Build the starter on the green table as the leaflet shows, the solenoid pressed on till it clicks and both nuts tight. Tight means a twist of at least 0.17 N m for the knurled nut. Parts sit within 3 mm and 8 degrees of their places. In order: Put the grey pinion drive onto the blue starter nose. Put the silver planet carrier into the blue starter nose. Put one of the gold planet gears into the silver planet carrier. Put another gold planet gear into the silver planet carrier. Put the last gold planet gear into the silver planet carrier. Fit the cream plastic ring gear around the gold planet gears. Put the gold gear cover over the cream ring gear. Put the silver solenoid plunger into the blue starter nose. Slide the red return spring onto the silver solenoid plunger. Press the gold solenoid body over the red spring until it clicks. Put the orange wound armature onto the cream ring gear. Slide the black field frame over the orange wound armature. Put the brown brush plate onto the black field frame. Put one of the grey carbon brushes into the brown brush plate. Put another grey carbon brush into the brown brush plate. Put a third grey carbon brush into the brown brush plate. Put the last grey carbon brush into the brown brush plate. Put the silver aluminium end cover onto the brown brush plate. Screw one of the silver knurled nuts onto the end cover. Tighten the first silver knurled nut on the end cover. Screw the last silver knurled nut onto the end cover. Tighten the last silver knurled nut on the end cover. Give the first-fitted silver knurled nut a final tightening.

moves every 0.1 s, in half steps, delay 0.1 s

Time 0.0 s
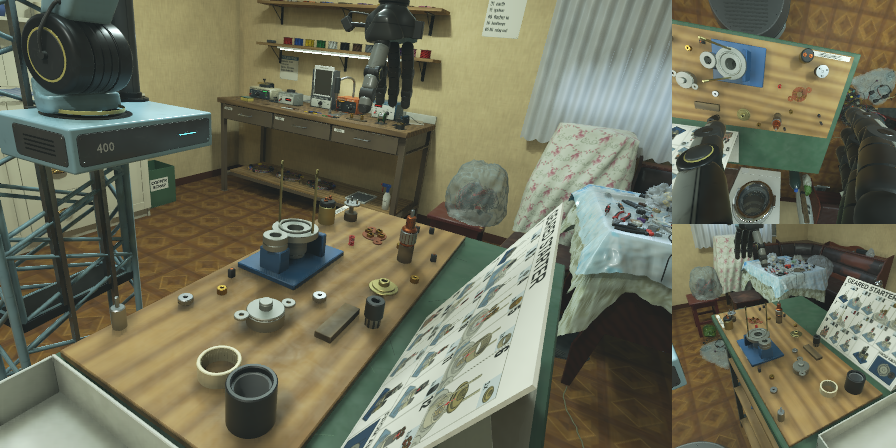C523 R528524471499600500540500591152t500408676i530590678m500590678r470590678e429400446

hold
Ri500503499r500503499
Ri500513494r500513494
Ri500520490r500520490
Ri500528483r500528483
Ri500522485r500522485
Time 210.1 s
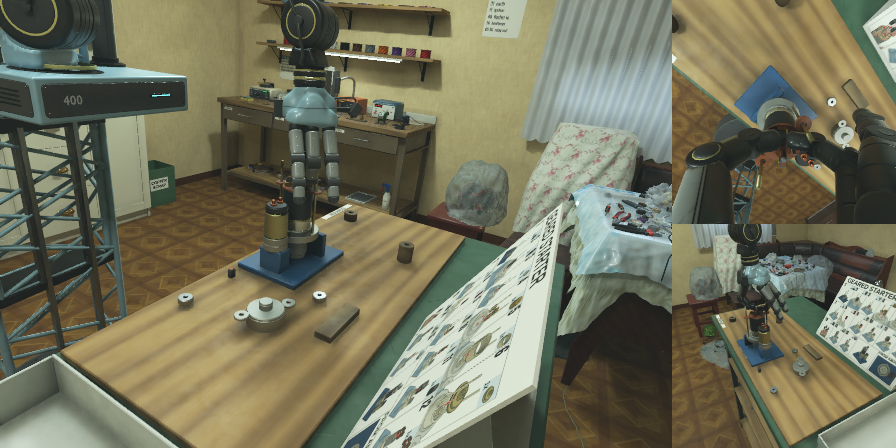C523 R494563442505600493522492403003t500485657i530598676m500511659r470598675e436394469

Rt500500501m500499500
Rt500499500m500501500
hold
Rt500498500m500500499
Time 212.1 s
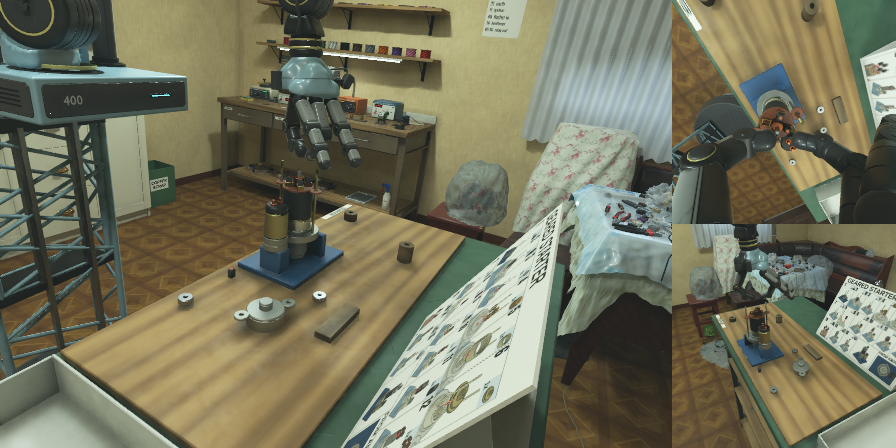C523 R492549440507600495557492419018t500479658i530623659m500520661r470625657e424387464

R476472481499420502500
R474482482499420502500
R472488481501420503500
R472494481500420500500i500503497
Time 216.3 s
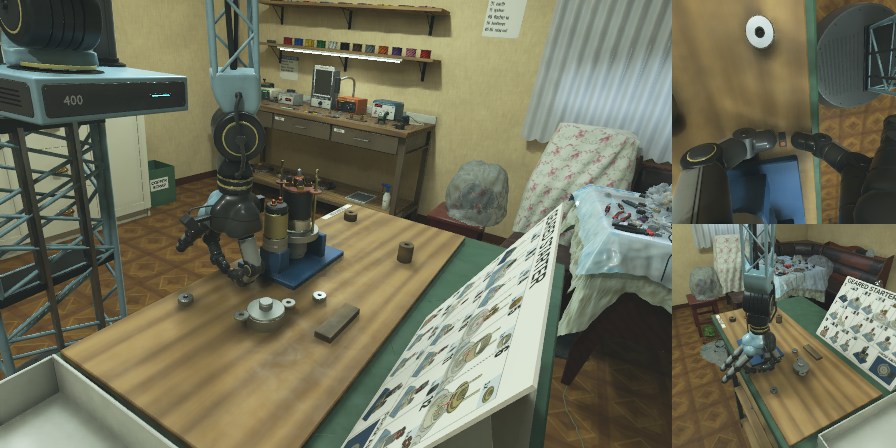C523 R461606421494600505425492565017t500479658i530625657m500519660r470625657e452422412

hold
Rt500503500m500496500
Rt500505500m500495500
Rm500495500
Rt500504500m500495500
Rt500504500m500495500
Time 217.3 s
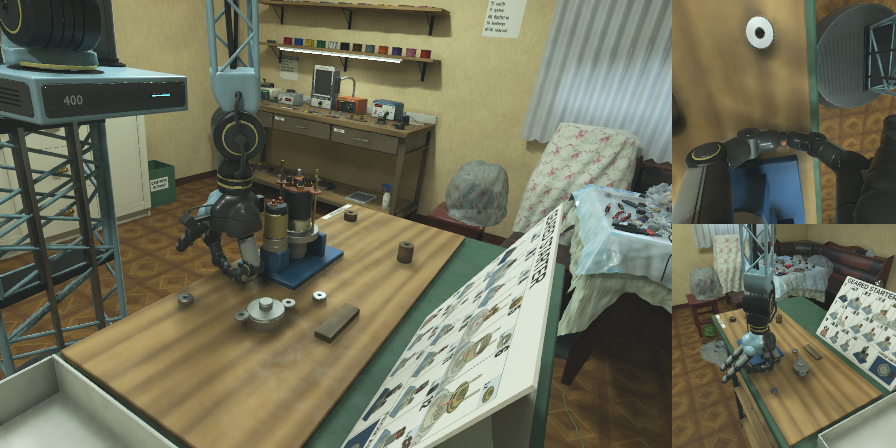C523 R461606421494600505425492565006t500483658i530624658m500512660r470624657e452422413

Rt500506497i500492506m500489495r500492506
Ri500492506m500490495r500492506
Ri500492506r500492506
Ri500492505r500492505
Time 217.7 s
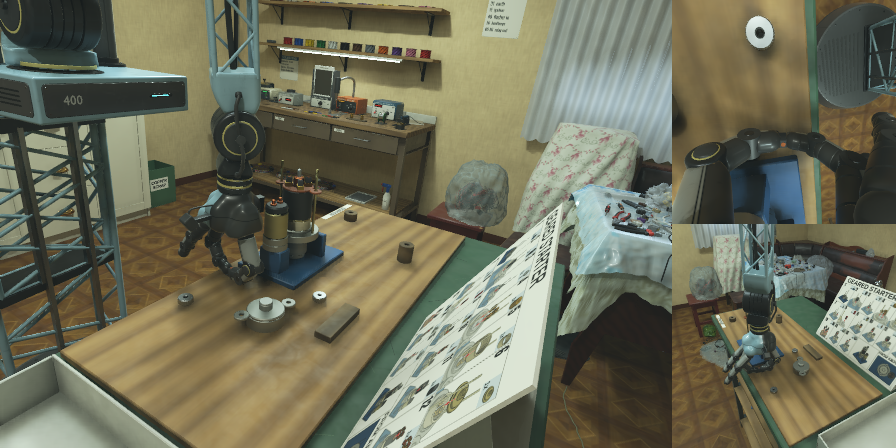C523 R461606421494600505425492565004t500484657i530614665m500511659r470615665e452422413

R500490500i500492505r500492505
R500472500i500492505r500492505
R498446499i500492505r500492505
R498420499500502500500
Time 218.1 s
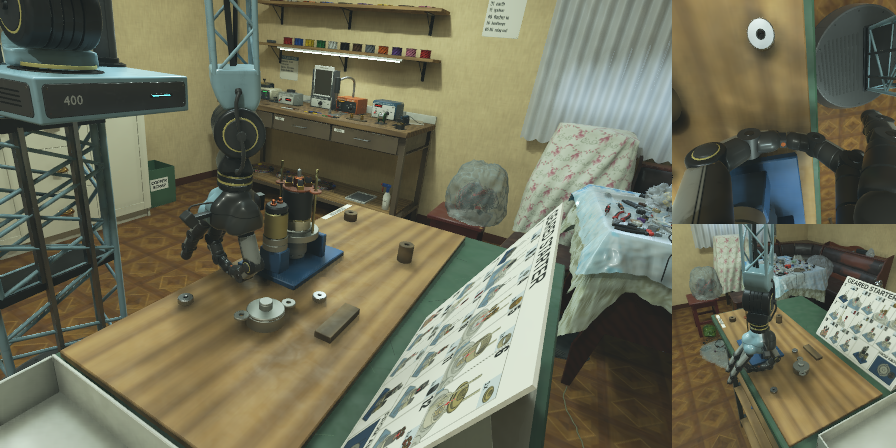C523 R461604421494600505425492565004t500484657i530605671m500511659r470605671e450420412

R500398500500514500500e399422486
R502380501502534501500e383412497
R502372504502554501500e378410513
R506372506502568501500e384416530
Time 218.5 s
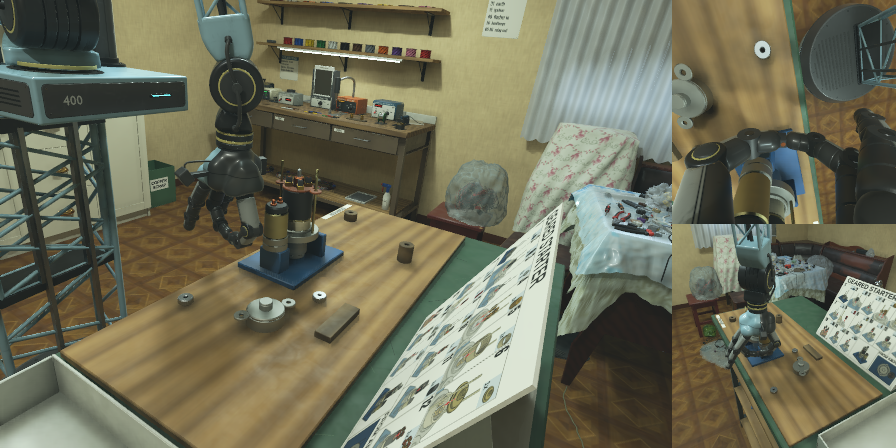C523 R462584421495600505432493573004t500484657i530599675m500511659r470600675e431404411

R509382508502576501500e398426549
R512394512503582499500e416438562
R514408515503584499500
R515422514503584499500
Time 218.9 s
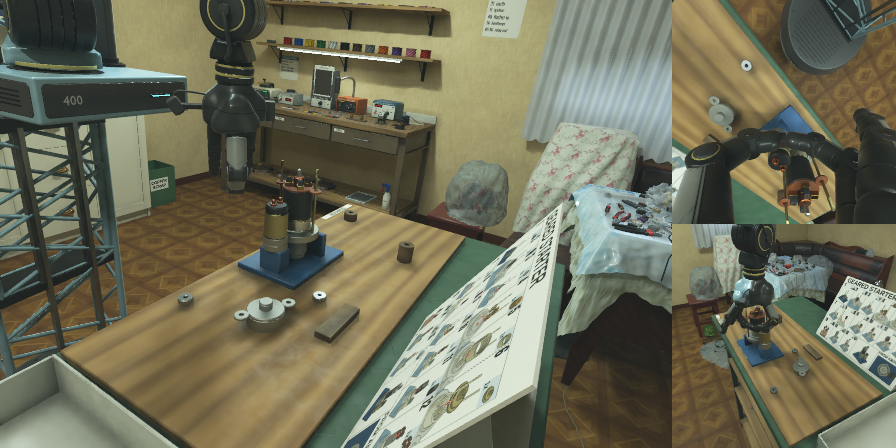C523 R463560422498600507477493597004t500484657i530599675m500511659r470599675e410388421

R515434514503584499500
R517442515503584499500
R517448515502584501500
R517456515502584501500
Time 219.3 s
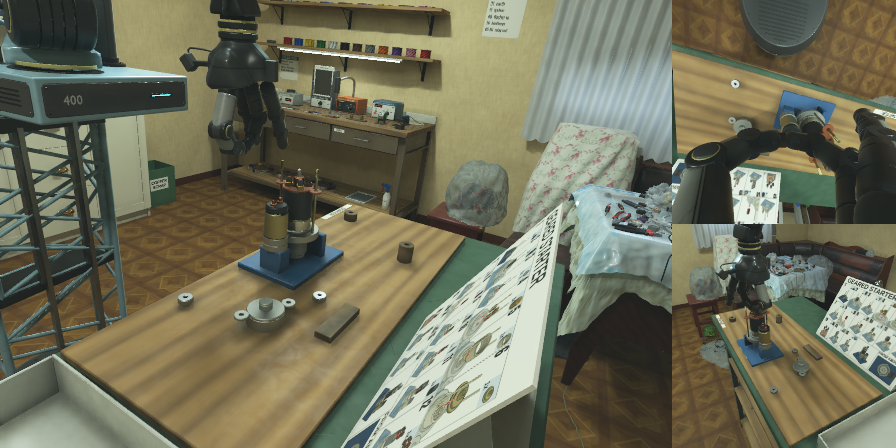C523 R466545425503600507536492593004t500484657i530599675m500511659r470599675e400380435

R517464515502582501500
R516468516501580498500
R517472515500578500500
R516478516500576500500
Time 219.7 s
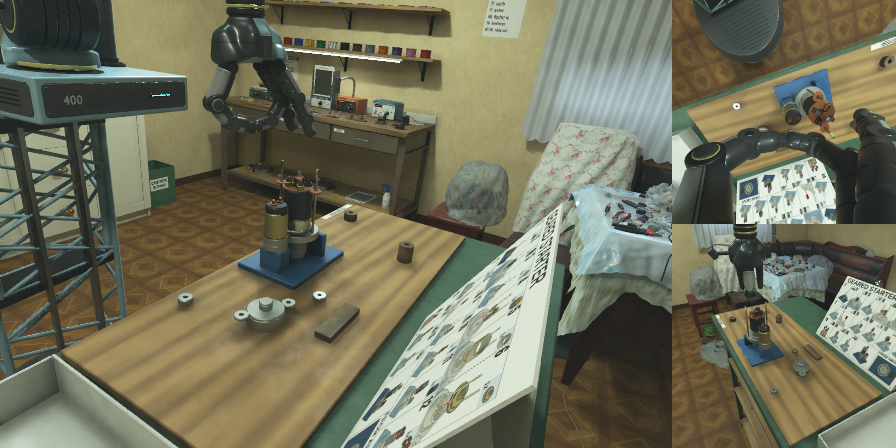C523 R470537428506600504582492557004t500484657i530599675m500511659r470599675e396377445

R517482515502574501500
R515486514501572498500
R515488514501572498500
R514492515500570500500
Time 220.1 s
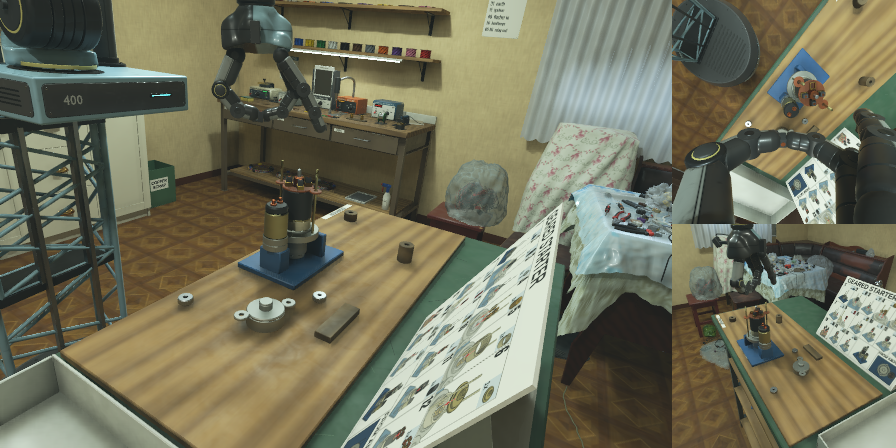C523 R473533431508600501600492506004t500484657i530599675m500511659r470599675e395376450

R517494515500570500500
R515496514500570500500
R515498514500572500500
R515500514500572500500
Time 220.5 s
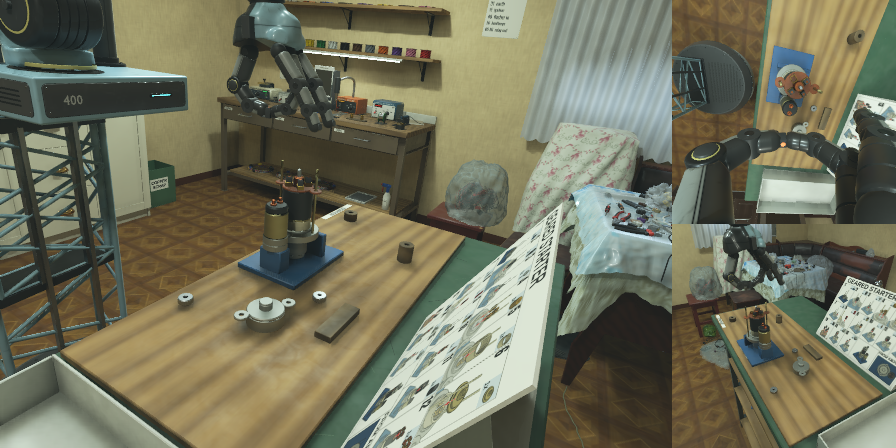C523 R476532434507600497590492457004t500484657i530599675m500511659r470599675e396376453

R517504515501572498500
R517504515501572498500
R517506515500574500500
R517510515500578500500
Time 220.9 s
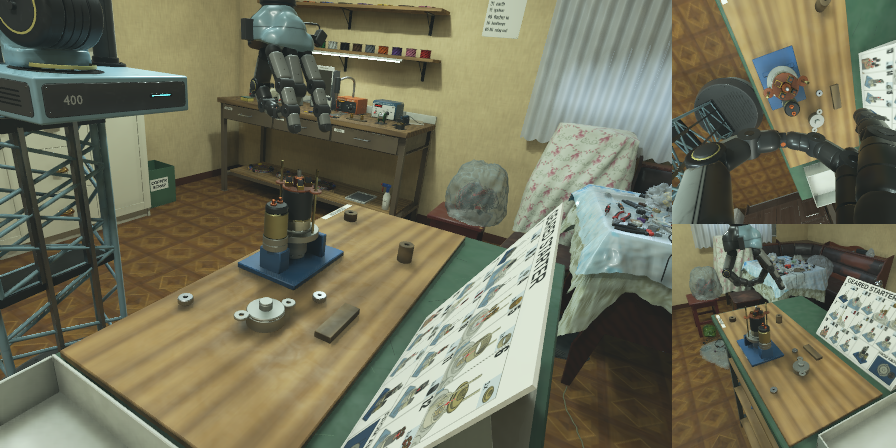C523 R479532437504600494557492418004t500484657i530599675m500511659r470599675e400377456

R517516515500580500500
R517516515500582500500
R517520515500582500500
R517524515501584498500
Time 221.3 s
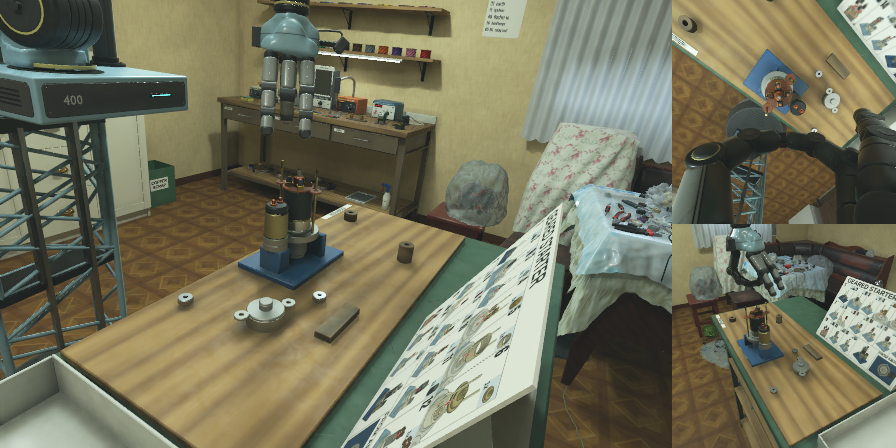C523 R483535440500600492504492400004t500484657i530599675m500511659r470599675e407379458

R518528513501584498500
R514532511500584500500
R514538511500582500500
R514544511500582500500
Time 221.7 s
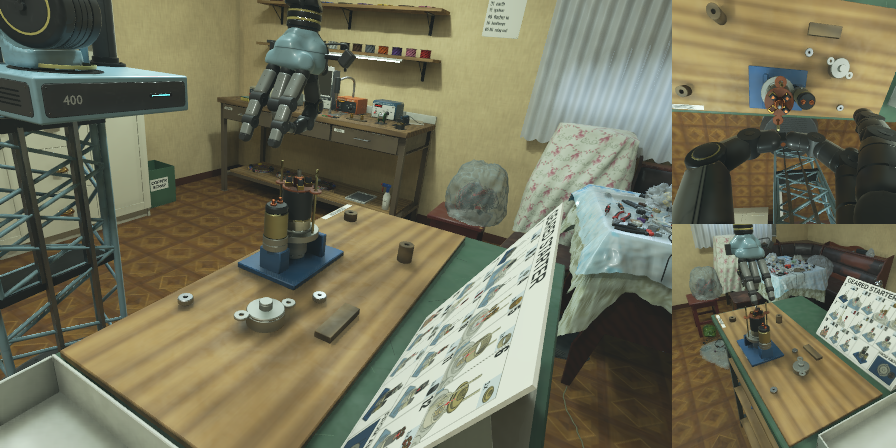C523 R486541442495600494447492416004t500484657i530599675m500511659r470599675e416383462

R509544508500574500500
R507542504499562497500
R503534502499544497500
R500524500500528500500
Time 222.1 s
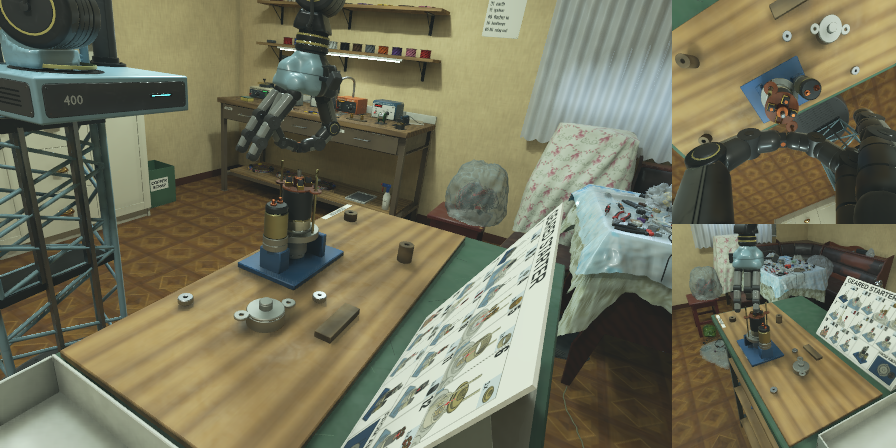C523 R488549444493600496411492455004t500484657i530599675m500511659r470599675e426388466

R500514500500516500500
R500508500500508500500
R499504502500504500500
hold
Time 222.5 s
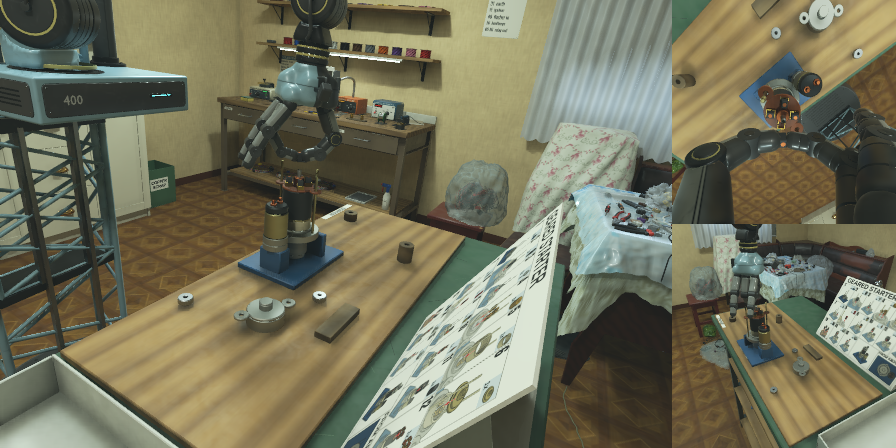C523 R488553444492600497405492468004t500484657i530599675m500511659r470599675e430390467

hold
hold
hold
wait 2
R498504499500510500500
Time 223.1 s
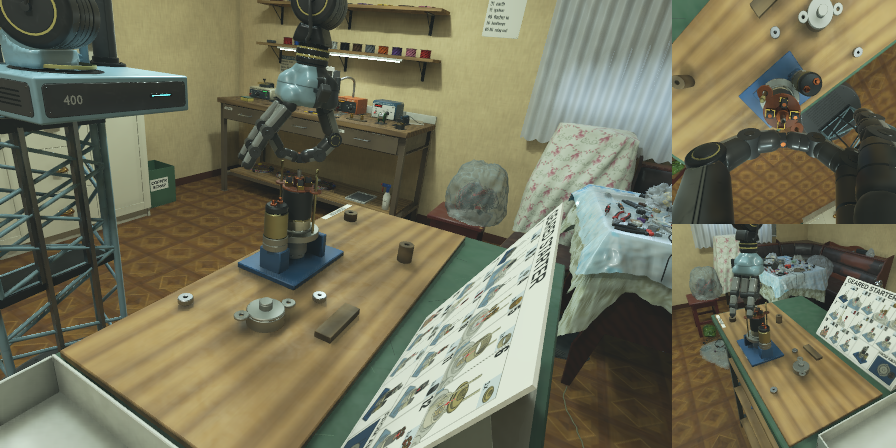C523 R488553445492600497405492469004t500484657i530599675m500511659r470599675e430390467

R498508499500516500500
R499516502500516500500
R499520502500512500500
R499524502
